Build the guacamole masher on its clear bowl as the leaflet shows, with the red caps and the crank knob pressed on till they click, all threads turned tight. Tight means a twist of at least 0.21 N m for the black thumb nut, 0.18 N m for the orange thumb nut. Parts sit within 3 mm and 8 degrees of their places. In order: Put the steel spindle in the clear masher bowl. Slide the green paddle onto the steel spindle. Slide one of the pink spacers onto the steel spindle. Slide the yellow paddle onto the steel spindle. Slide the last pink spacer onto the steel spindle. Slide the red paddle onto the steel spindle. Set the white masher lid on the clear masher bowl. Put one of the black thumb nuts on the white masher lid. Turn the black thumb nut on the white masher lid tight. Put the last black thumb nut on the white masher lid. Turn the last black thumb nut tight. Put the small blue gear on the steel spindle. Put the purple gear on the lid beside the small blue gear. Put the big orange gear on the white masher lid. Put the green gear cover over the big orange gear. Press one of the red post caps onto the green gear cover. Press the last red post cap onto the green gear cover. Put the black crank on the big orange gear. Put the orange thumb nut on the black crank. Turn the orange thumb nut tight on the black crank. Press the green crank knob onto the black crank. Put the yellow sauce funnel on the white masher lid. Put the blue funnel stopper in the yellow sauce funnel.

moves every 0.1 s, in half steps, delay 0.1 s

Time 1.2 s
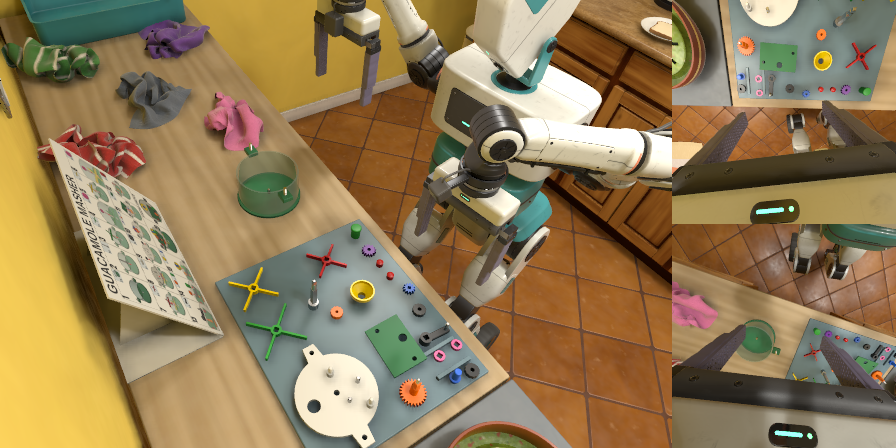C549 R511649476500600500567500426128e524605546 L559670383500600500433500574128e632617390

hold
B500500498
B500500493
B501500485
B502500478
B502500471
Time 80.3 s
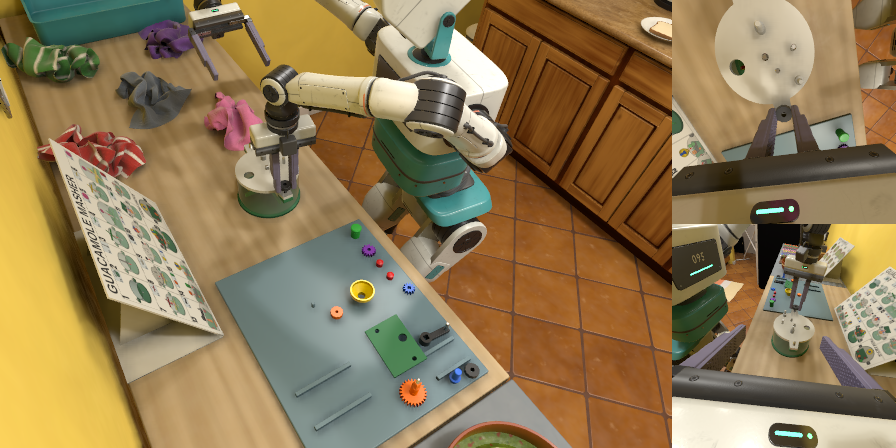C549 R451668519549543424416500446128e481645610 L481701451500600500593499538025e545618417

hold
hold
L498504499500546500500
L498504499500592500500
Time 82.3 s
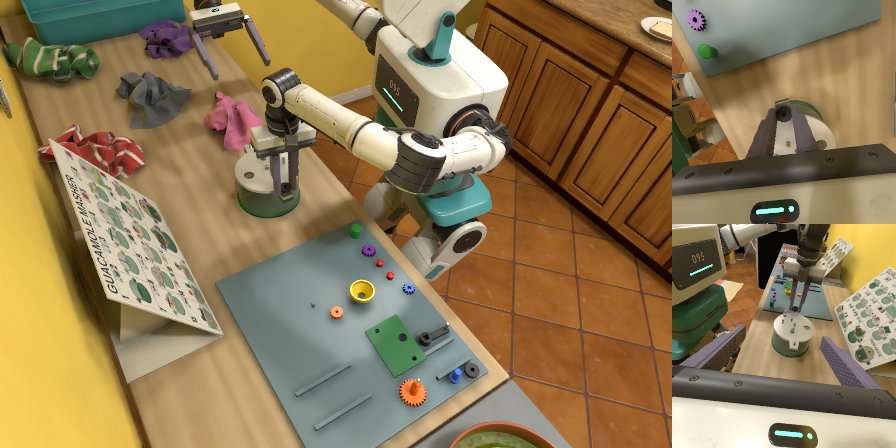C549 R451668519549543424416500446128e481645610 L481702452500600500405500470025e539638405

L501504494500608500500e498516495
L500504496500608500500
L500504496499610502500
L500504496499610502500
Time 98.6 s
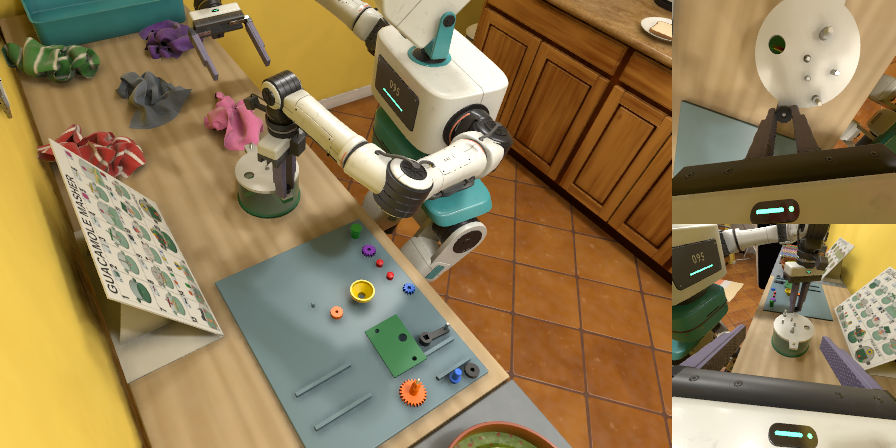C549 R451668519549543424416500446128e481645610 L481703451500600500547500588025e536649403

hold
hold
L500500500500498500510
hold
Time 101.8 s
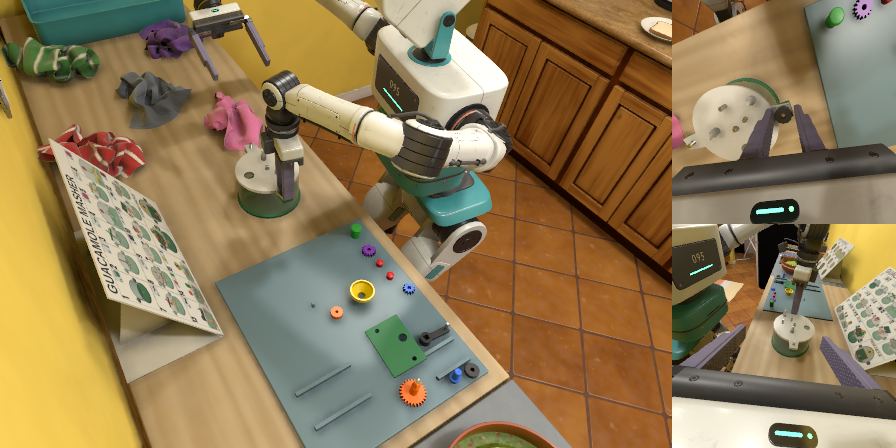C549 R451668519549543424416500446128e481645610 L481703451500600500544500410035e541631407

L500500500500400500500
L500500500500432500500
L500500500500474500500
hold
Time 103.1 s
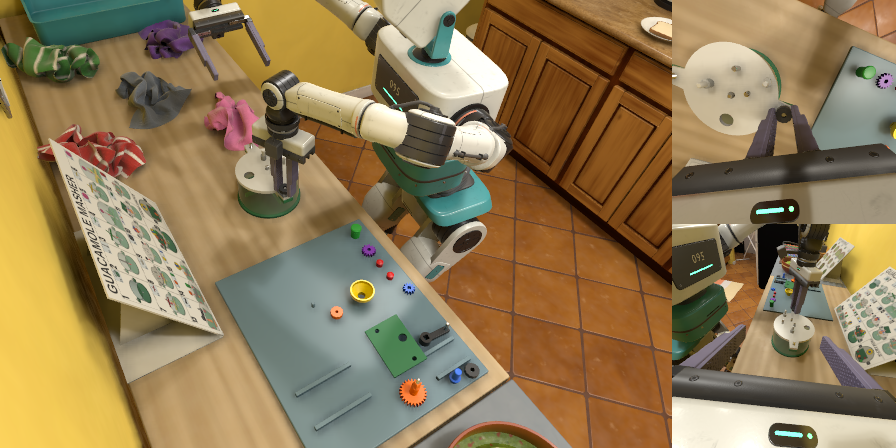C549 R451668519549543424416500446128e481645610 L481703451500600500585500447025e542627410

L500500500500596500500
L500500500500602500500
L500500500500602500500
L501500498500602500500
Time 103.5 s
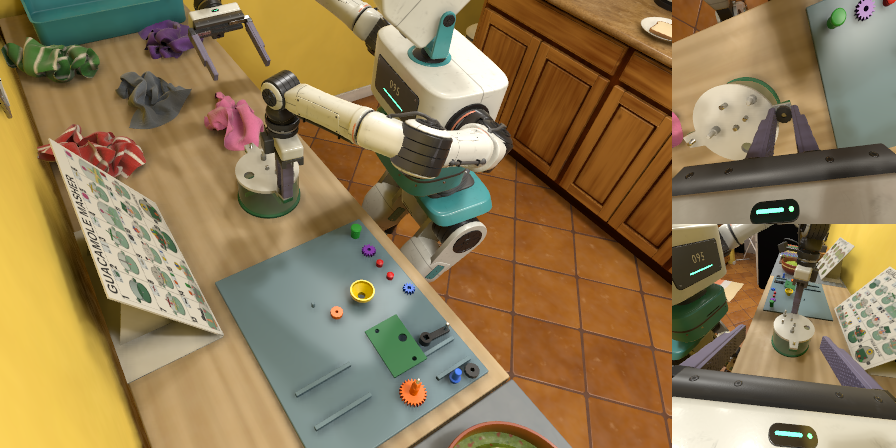C549 R451668519549543424416500446128e481645610 L481703451500600500528500404025e541631408

L501500498500602500500e498516492
L501500498500602500500
L501500498500602500500
L501500498500602500500
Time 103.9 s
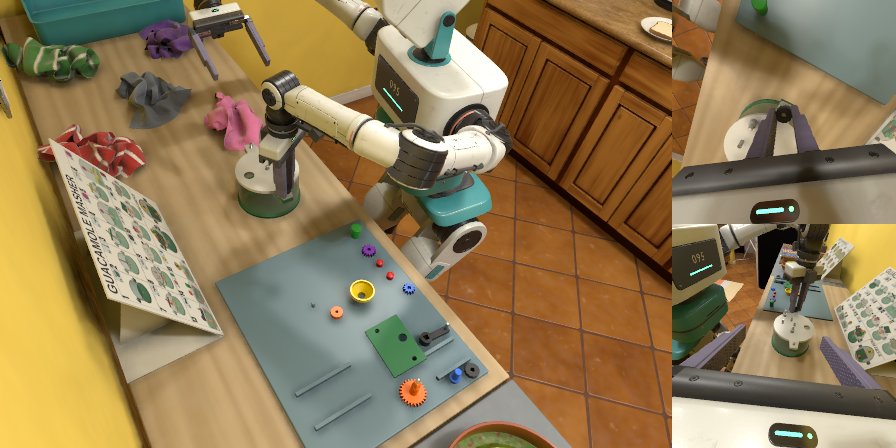C549 R451668519549543424416500446128e481645610 L481703452500600500452500412025e540636406

L501500498500604500500
L501500498500604500500e498514495
L501500498500602500500
L501500498500602500500
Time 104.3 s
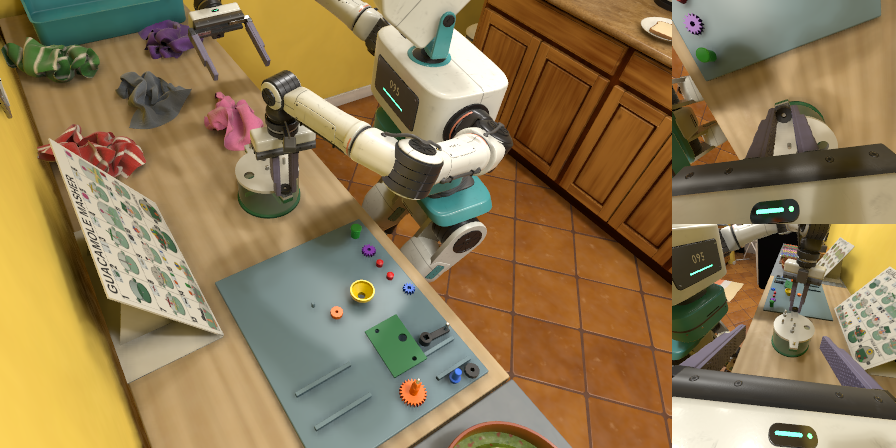C549 R451668519549543424416500446128e481645610 L481703452500600500404500472025e539640404

L501500498500602500500
L501500498502602501500e498512495
L501500498502602501500
L501500498500602500500
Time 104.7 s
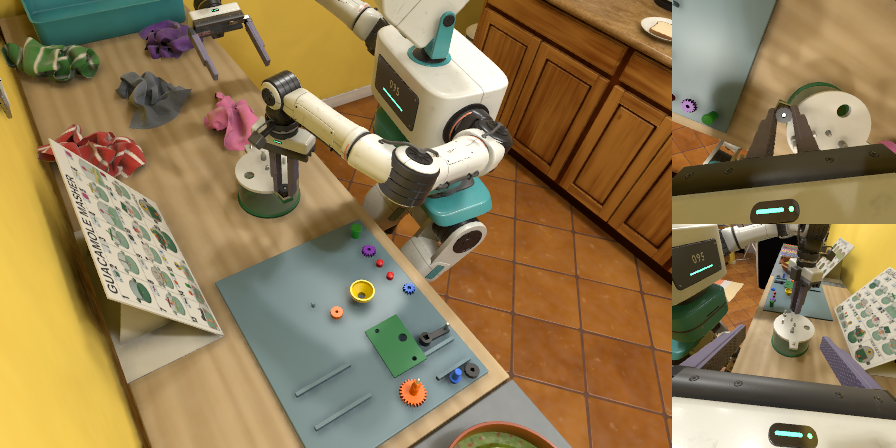C549 R451668519549543424416500446128e481645610 L481703452500600500412500547025e538643404

L500500500500602500500
L500500500502602501500
L500500500502604501500e499510497
L500500500500604500500
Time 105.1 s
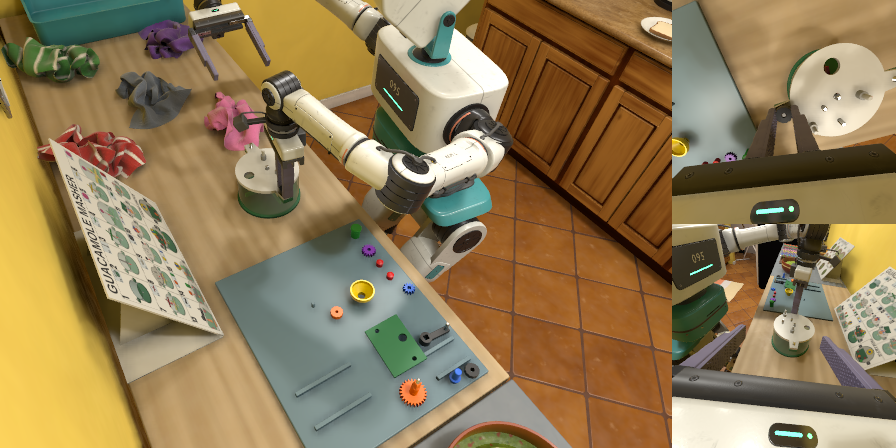C549 R451668519549543424416500446128e481645610 L481703452500600500471500596025e537647403

L500500500502602501500
L500500500502600501500
L500500500500568500500
L500500500500526500500
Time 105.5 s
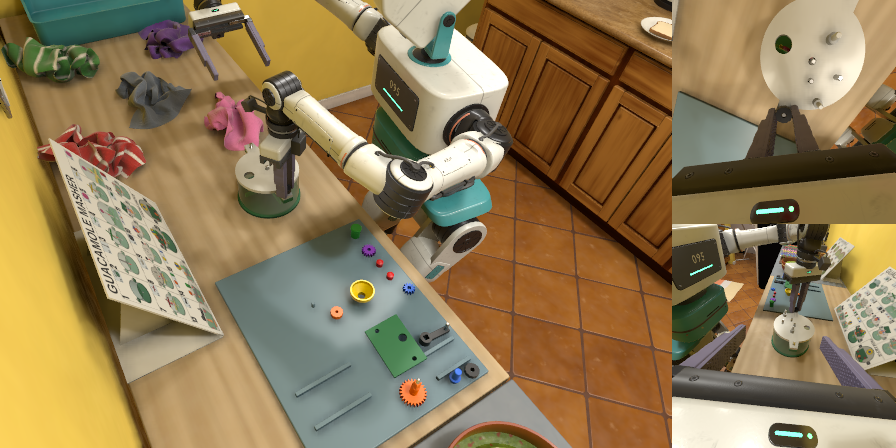C549 R451668519549543424416500446128e481645610 L481703451500600500543500590025e536650403

hold
hold
L500500500500500500510
hold
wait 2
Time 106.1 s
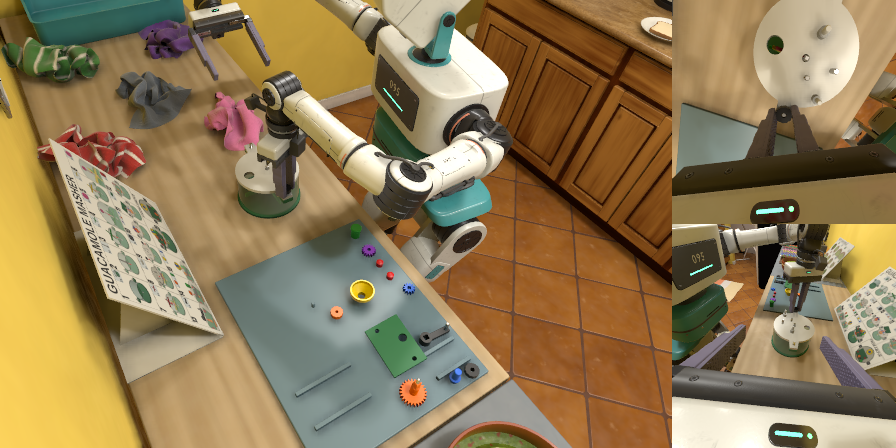C549 R451668519549543424416500446128e481645610 L481703451500600500548500588029e536650403

L500500500500484500500
L500500500500444500500e504488500
L500500500500410500500
L500500500501398498500
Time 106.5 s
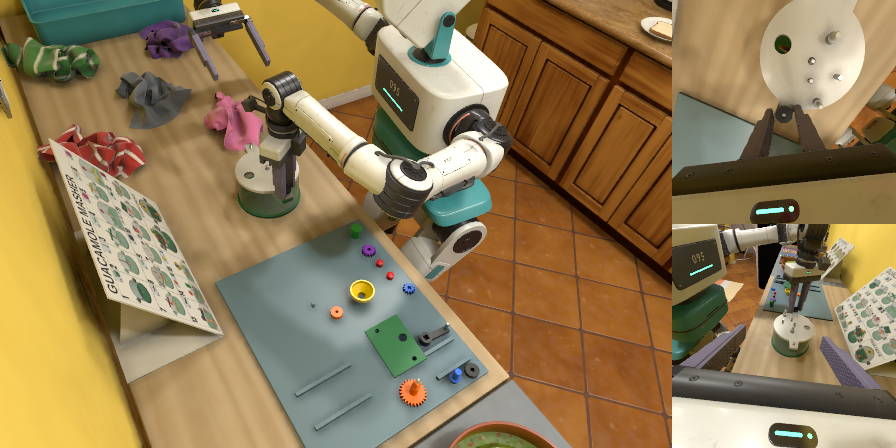C549 R451668519549543424416500446128e481645610 L481703451500600500530500595035e537649403

L500500500501398498500
L500500500500398500500
L500500500500398500500e506482501
L500500500500398500500
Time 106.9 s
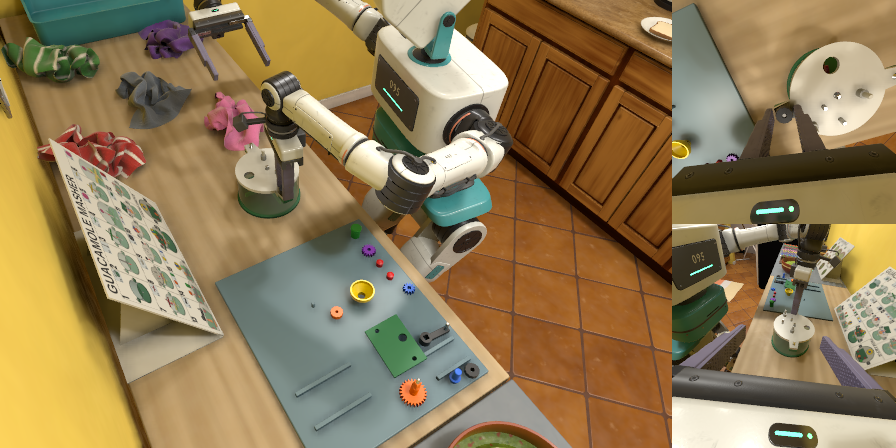C549 R451668519549543424416500446128e481645610 L481704451500600500455500589035e537647403

L500500500500398500500
L500500500500398500500
L500500500500398500500
L500500500500398500500e507480504
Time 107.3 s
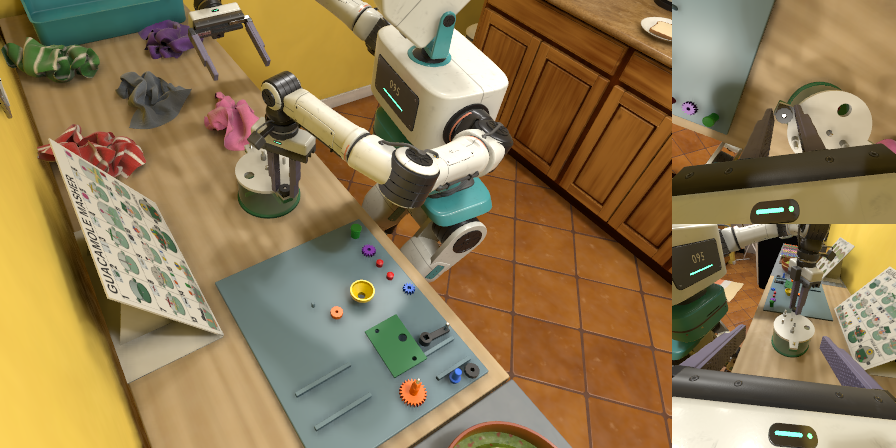C549 R451668519549543424416500446128e481645610 L481703451500600500405500531035e538643403

L500500500500398500500
L500498500500398500500
L500500500500398500500
L500500500500398500500
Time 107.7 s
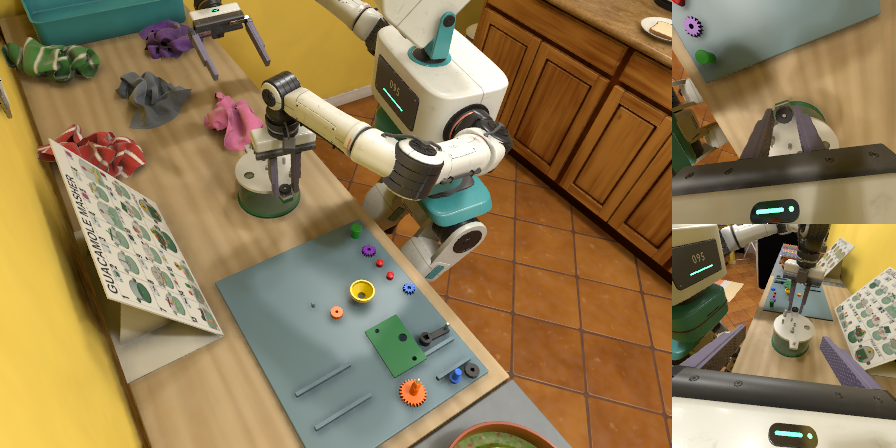C549 R451668519549543424416500446128e481645610 L481703451500600500410500455035e539640404

L500500500500398500500e507476508
L500500500499396502500
L500500500500396500500
L500500500500398500500
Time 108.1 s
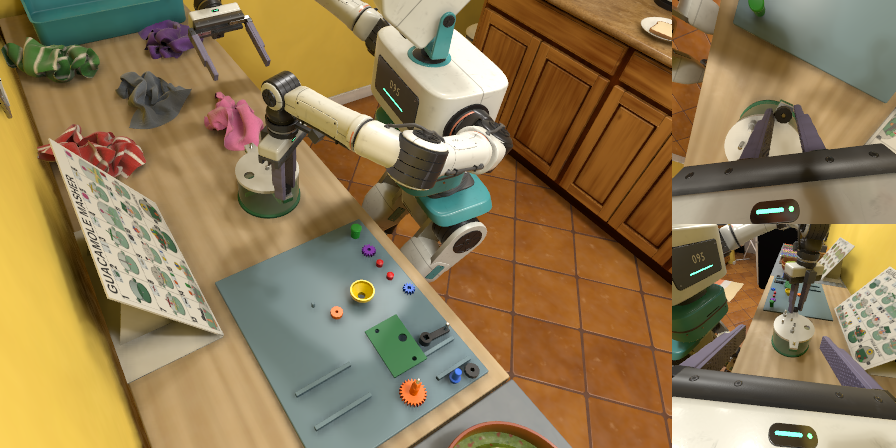C549 R451668519549543424416500446128e481645610 L481704451500600500468500405035e541635406

L500500500500398500500
L500500500500398500500
L500498500500398500500e506474514
L500500500500398500500
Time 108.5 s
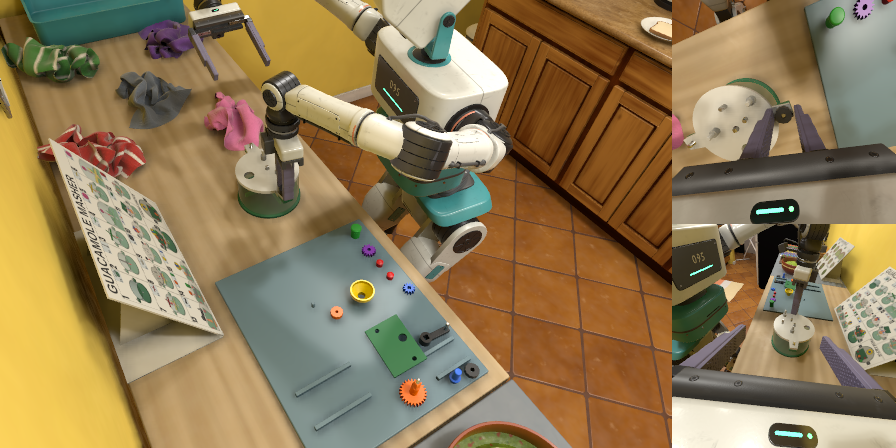C549 R451668519549543424416500446128e481645610 L481704451500600500544500410035e541632407

L500500500500414500500
L500500500500454500500
hold
hold
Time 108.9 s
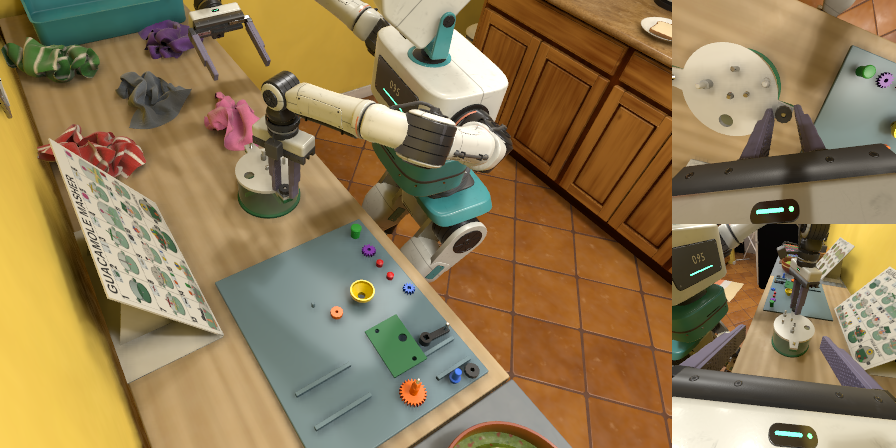C549 R451668519549543424416500446128e481645610 L481704451500600500587500450035e543627410

L500500500500500500465
hold
hold
hold
hold
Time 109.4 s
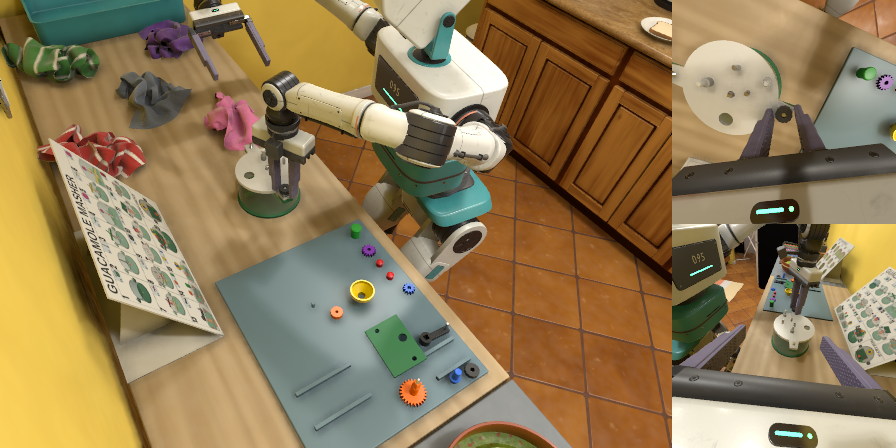C549 R451668519549543424416500446128e481645610 L481704451500600500587500451029e543627410

hold
L500500500500518500500
L500500500500560500500
L500500500500594500500
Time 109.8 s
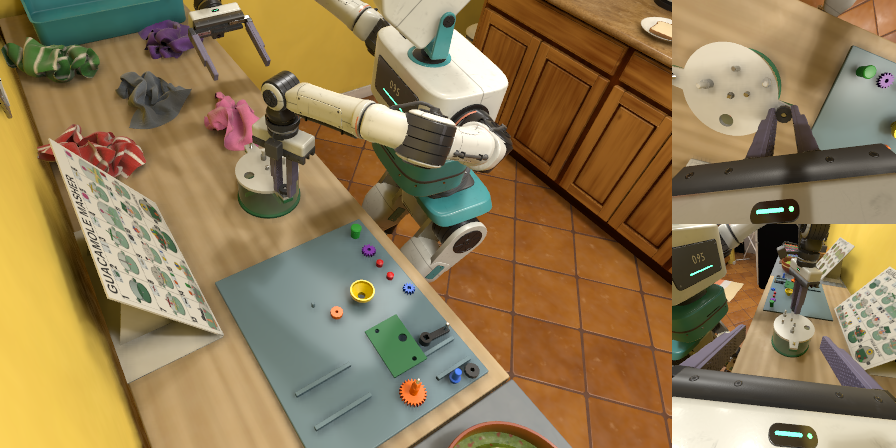C549 R451668519549543424416500446128e481645610 L481704451500600500584500446025e543628409

L500500500500604500500
L500500500500606500500e495516493
L500500500500606500500
L501500498500606500500
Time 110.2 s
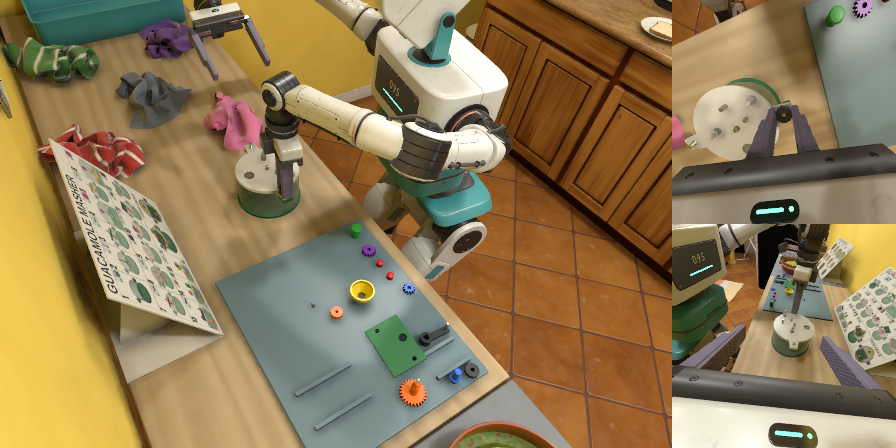C549 R451668519549543424416500446128e481645610 L481704451500600500525500403025e541632407

L501500498500608500500
L501500498500608500500
L501500498500606500500e497514494
L501500498499606502500
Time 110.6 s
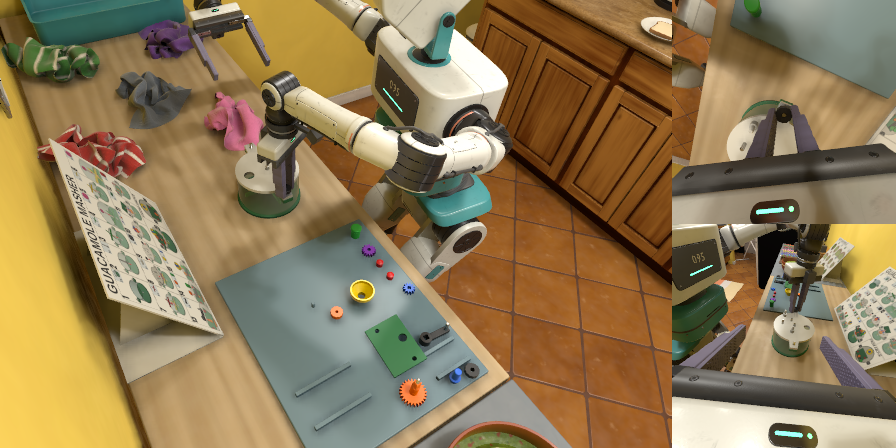C549 R451668519549543424416500446128e481645610 L481704452500600500446500416025e540637405

L501500498499606502500
L501500498500608500500
L501500498500608500500
L501500498500606500500e497512496
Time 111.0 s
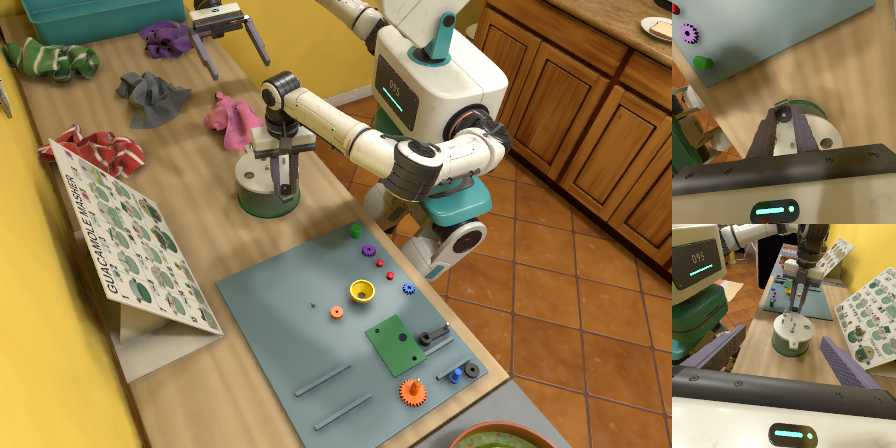C549 R451668519549543424416500446128e481645610 L481704452500600500402500481025e539641404

L501500498500606500500
L499500497500608500500
L499500497502608501500
L499500497502598501500
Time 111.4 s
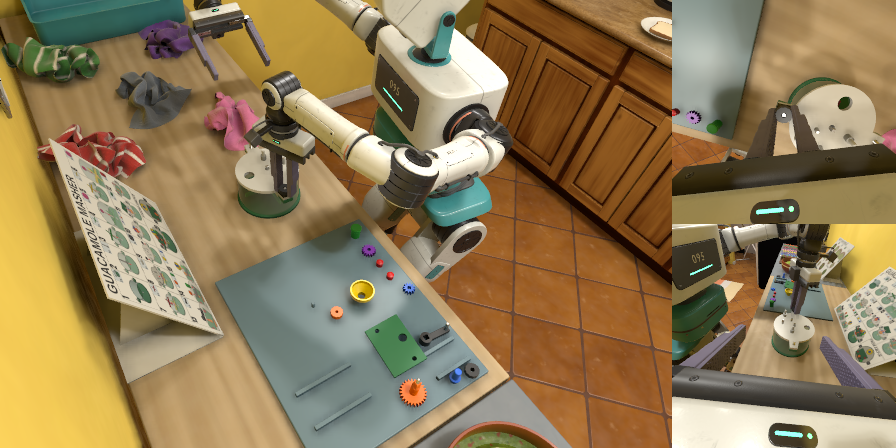C549 R451668519549543424416500446128e481645610 L481704452500600500419500559025e538645403

L498500499500576500500
L498500499500560500500e500502500
L500500500500554500500
L500500500500554500500
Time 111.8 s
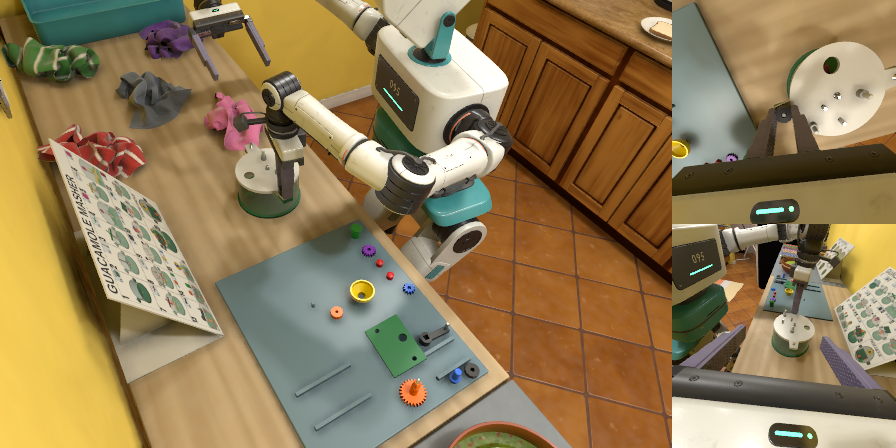C549 R451668519549543424416500446128e481645610 L481704451500600500468500595025e537647403

L500500500500554500500
L500500500500546500500
L500500500500526500500
hold
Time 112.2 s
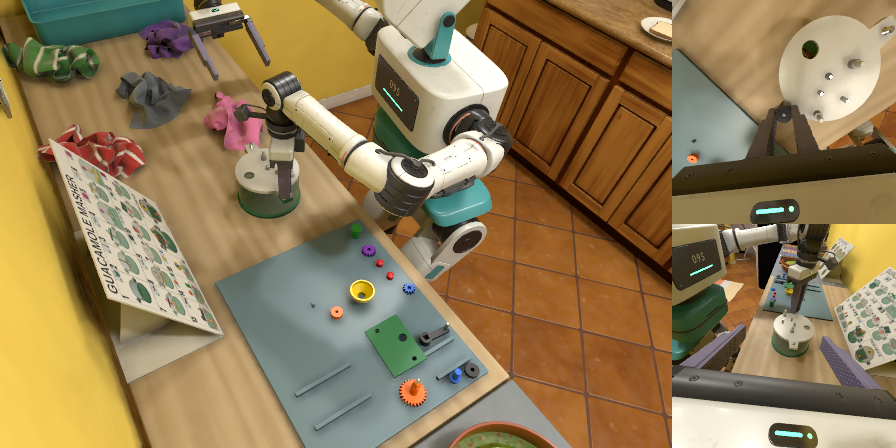C549 R451668519549543424416500446128e481645610 L481704451500600500504500600025e537649403

hold
L500500500500504500511
hold
hold
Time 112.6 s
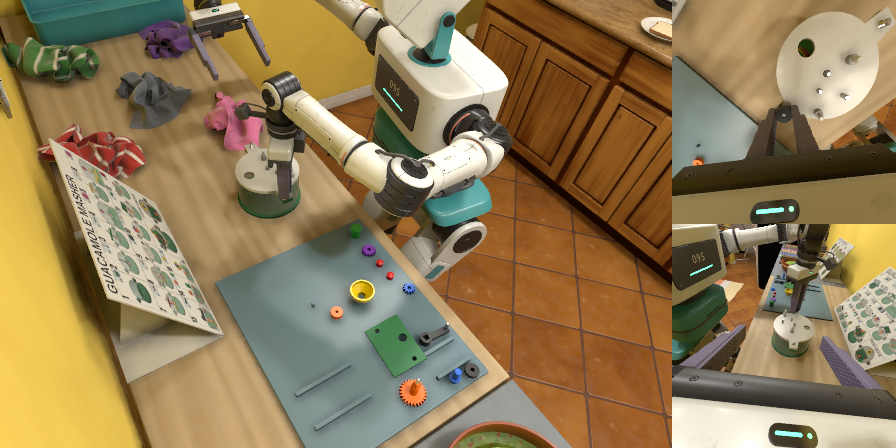C549 R451668519549543424416500446128e481645610 L481704451500600500507500600029e537649403

hold
hold
hold
L500462500
L506426494500496500500
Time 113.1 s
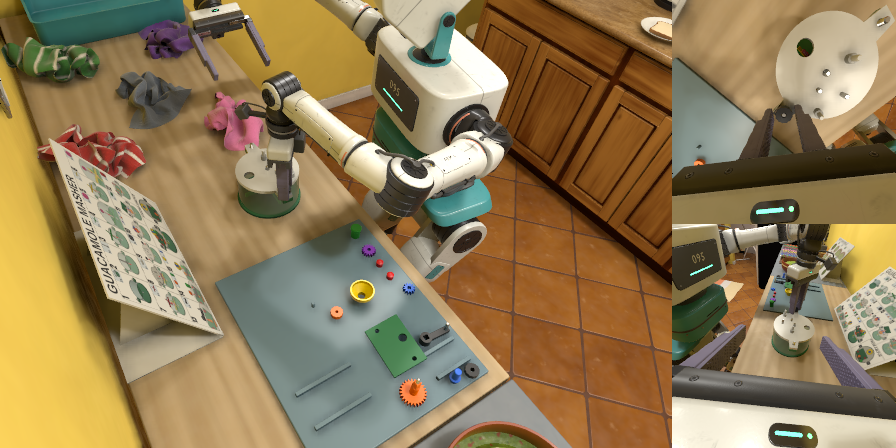C549 R451668519549543424416500446128e481645610 L481704451500600500508500600036e537649403

L533424468500474500500e536462483
L562446438500452500506e574456458
L579474419500440500500e598470443
L586496414500434500500e602498439
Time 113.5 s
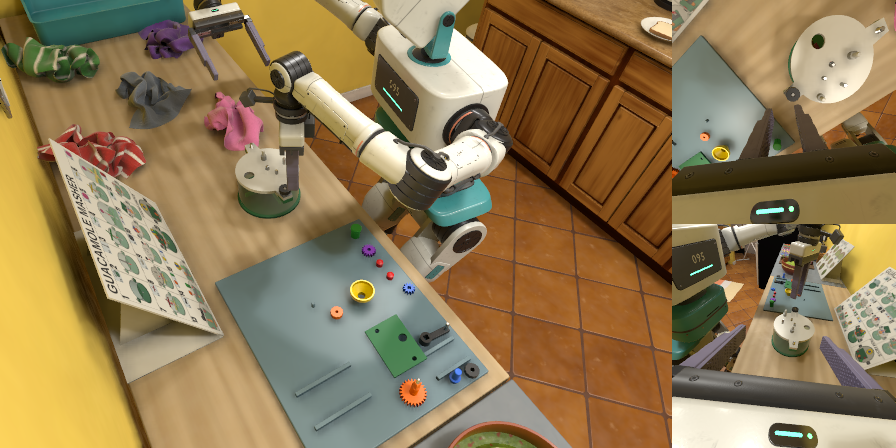C549 R451668519549542424416500446128e481645610 L488689444500600500489500599036e545640399

L588512415501432498500e602516443
L589520413501432498500e606528450
L587524413501434498500e607534459
L586528414499434497500e607538468
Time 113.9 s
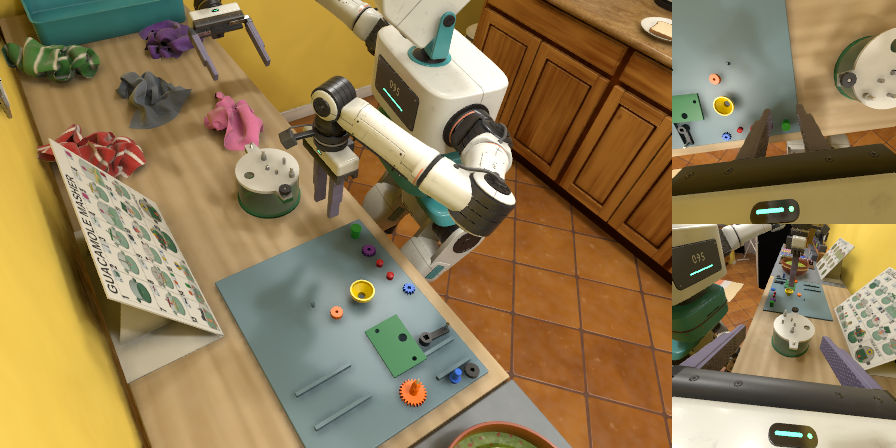C549 R451668519549542424416500446128e481645610 L507691425499600500442499581042e569643386

L585532416499434497500e604544478
L583536415499436497500
L582536417499436497500
L584536418498436499500
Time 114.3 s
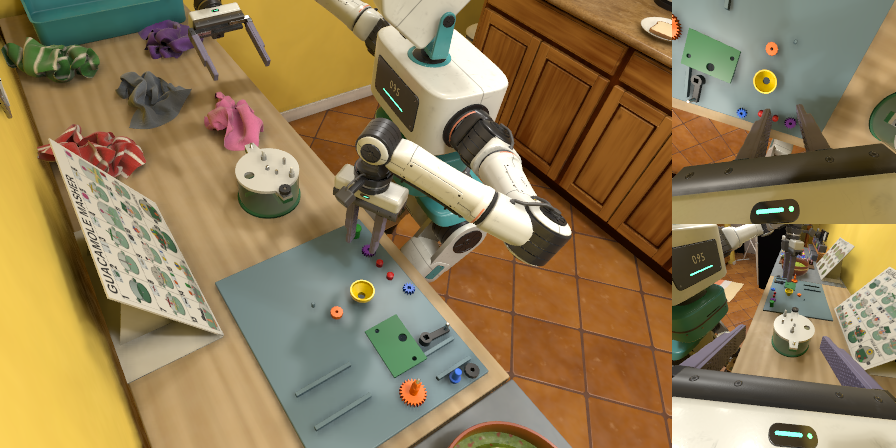C549 R451668519549543424416500446128e481645610 L525698406500600501410499543042e593653381

L585534416498436499500
L585530416499434497500
L584526413499434497500
L584520413498434499500
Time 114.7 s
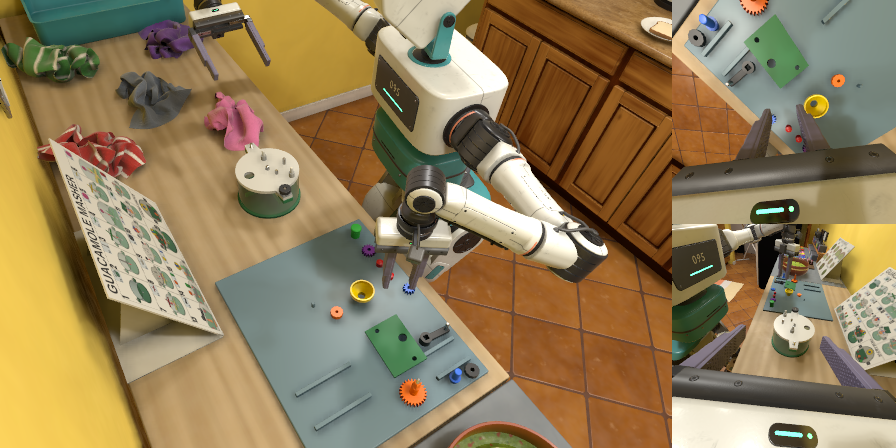C549 R451668519549543424416500446128e481645610 L544705388500600501400500494042e614666383

L587514413498434499500
L586508414498434499500
L574504424498442499500e540508523
L564500434498452499500e529496518
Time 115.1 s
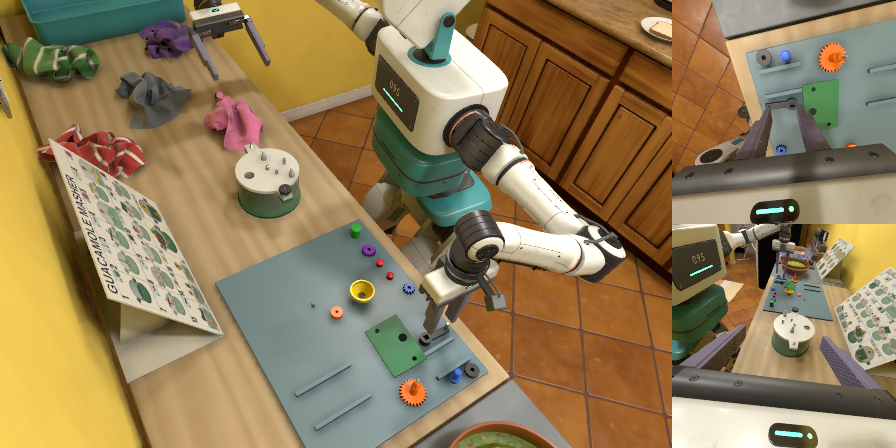C549 R451668519549543424416500446128e481645610 L563709369500600501416500446042e628674390

L556498441498456499500e520494513
L550502447498460499500e519494512
L535518464498472499500e517490511
L517534480498486499500e517490511
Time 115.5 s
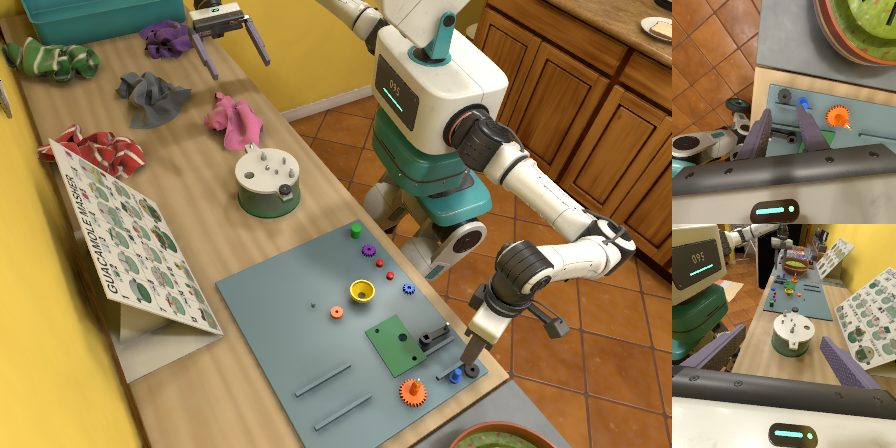C549 R451668519549543424416500446128e481645610 L576709355500600501440500420042e633673393

L507542490498494499500e515488510
L502540496
L500524500
L499508502
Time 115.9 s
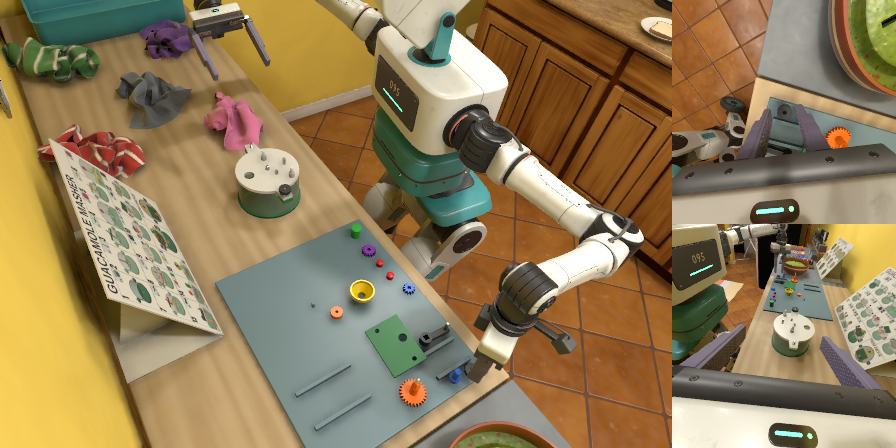C549 R451668519549543424416500446128e481645610 L579717353500600500446500416042e637671395

hold
hold
L498520499
L498538499500502500460
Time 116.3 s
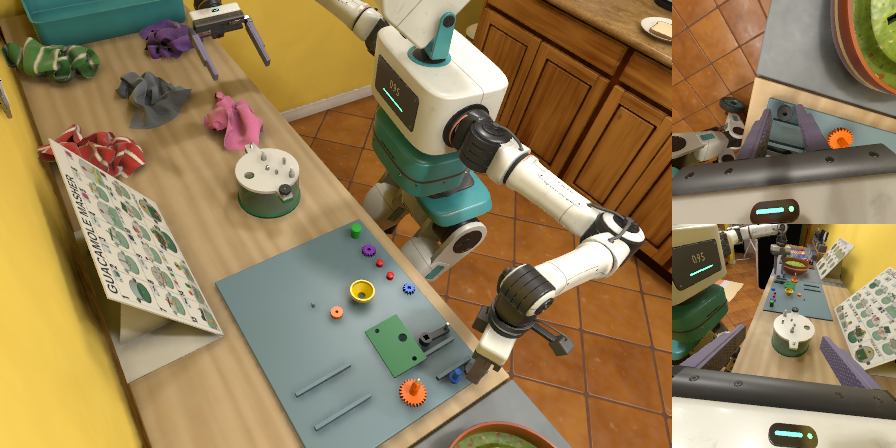C549 R451668519549543424416500446128e481645610 L579718353500600500446500416042e637671396

L500528500500502500460
L500510500500500500460
hold
hold
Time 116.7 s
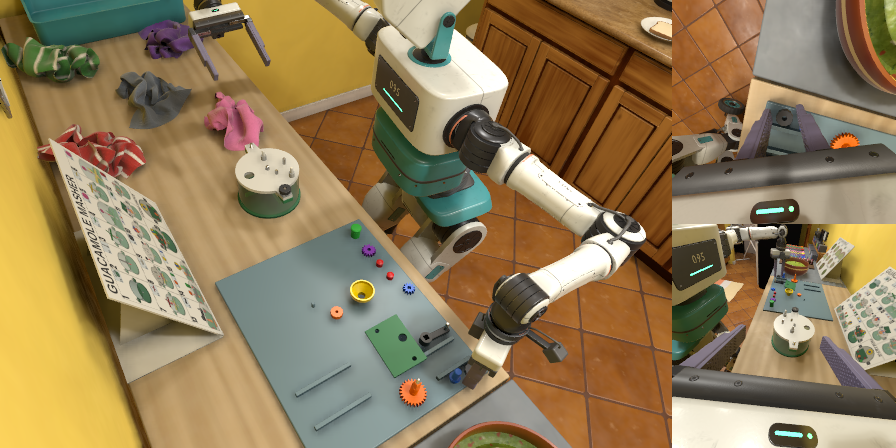C549 R451668519549543424416500446128e481645610 L579724353500600500445500416042e638671396

L500500500500500500474
hold
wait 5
L499462502
L494424508500496500500e488486489
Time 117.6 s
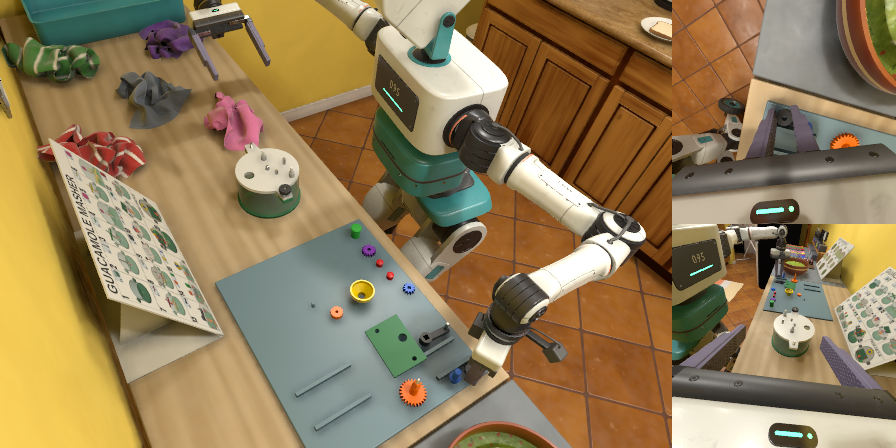C549 R451668519549543424416500446128e481645610 L579723353500600500445500416025e638671396

Re500498500 L469418533500482500500e482470486
Re502502501 L444434563501468498500e477462483
L427456582503460499500e471466482
L419472589502456501500e465482477
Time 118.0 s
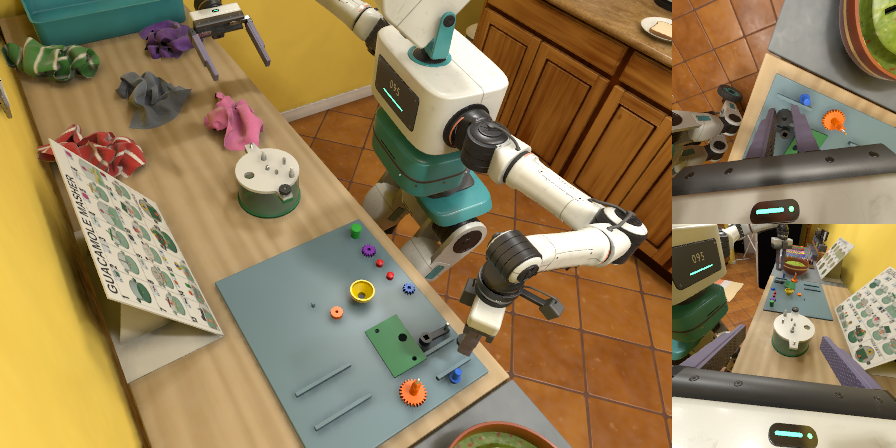C549 R451668519549543424416500446128e481645610 L570707362501600499461500408025e634665394

L417482592502454501500e447500467
L417484592502454501500e434512463
L417486592502452501500
L418486590502452501500
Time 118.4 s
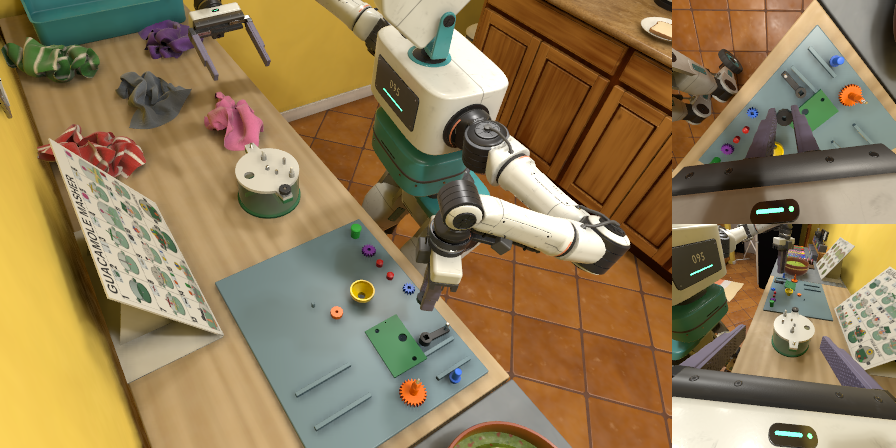C549 R451668519549543424416500446128e481645610 L552702382500600499494499400025e623664387

Re498500499 L427486583502458501500e408504469
L434486574502462501500e417490481
L431484574502460501500e413482485
L425486582502456501500e394480491
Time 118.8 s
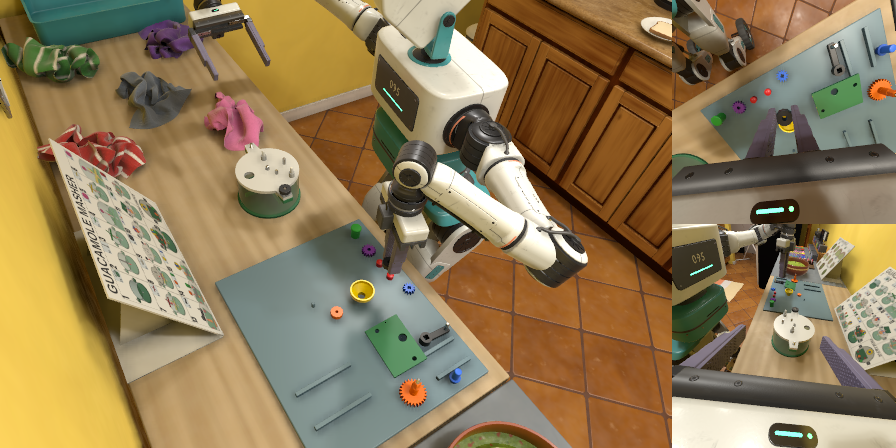C549 R451668519549543424416500446128e481645610 L536699400500600500526500403025e603665380

L419484589500454500500e394464498
L419484593502454501500e401440511
L420482591501452503500e406432523
R500500500 L418482590501452503500e402442532
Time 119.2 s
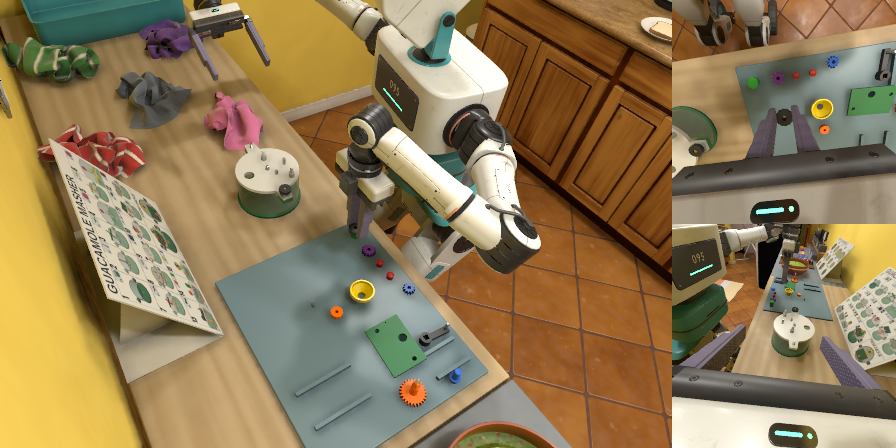C549 R451668519549543424416500446128e481645610 L519696420501600500557499418025e579657380

L416484591502452501500e405440543
L417484592502452501500e407442552
L418482590501452503500e409454561
L417484589501454503500e412464569
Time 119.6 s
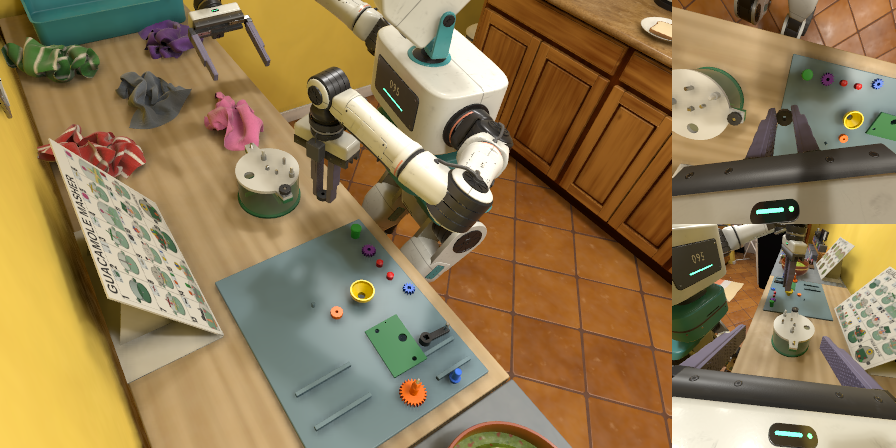C549 R451668519549543424416500446128e481645610 L501692441501600500582499443025e557643390

L416484591501454503500
L416484591501452503500
L417482589501452503500
L417482589501454503500
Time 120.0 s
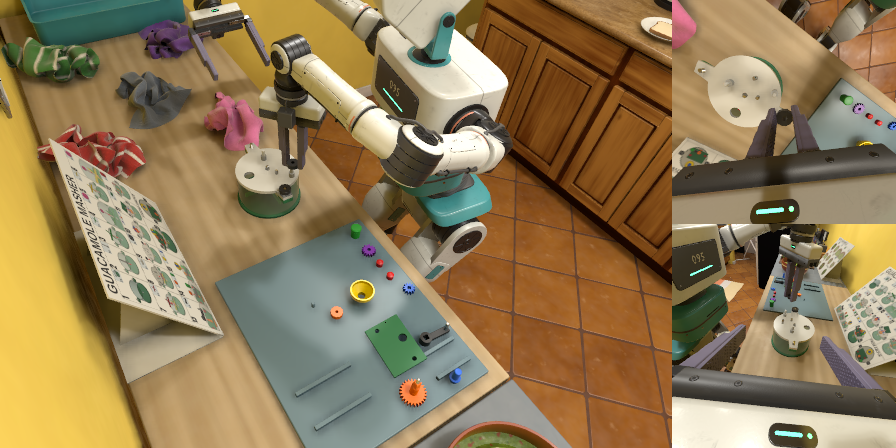C549 R451668519549543424416500446128e481645610 L483688461501600499597499476025e538636408

L416484591501454503500
L416486591501452503500
L419500589501454503500
L427528579501458503500
